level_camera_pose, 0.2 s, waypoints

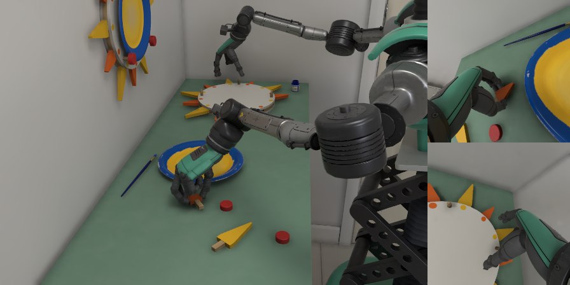R 44 528 1571, 15 98 -13, -73 20 65, 96, tips 16 -12 123, 24 106 124, 6 106 125, -10 40 66, -22 39 60. L -60 585 864, 1 100 1, 96 -1 27, 25, tips 15 -28 124, 23 -67 125, 6 -67 125, -10 -40 59, -21 -40 53. Base. Camera 603, -1 46 89, 100 3 0
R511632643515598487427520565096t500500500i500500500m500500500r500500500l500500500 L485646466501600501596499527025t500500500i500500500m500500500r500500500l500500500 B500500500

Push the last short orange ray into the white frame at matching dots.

R512638642516598488426520565096i500500501l500500499 L486641468501600501599499515010t500490498i499504499m500506498r500499498l500499499
